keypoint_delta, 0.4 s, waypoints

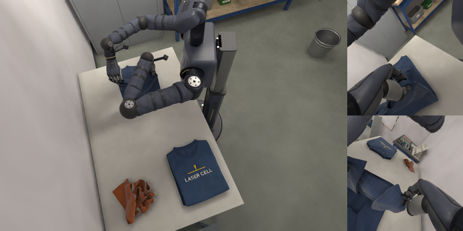R -375 1067 767, 1 100 -9, 20 -9 -98, 0, tips 14 51 119, 19 59 126, 4 57 125, -13 51 121, -28 54 109. L -171 1070 811, 4 98 -20, 20 -20 -96, 1, tips 18 -44 122, 21 -60 126, 3 -60 126, -13 -54 122, -28 -55 109. Base. Camera 2113, -3 90 43, 100 4 0

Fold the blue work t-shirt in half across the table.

R501501494501499499501499499t505521488i501478490m501491496r500500500l500501500 L500499496499501504501500496t502473485i498520491m501511495r501501499l500499500 B500500499
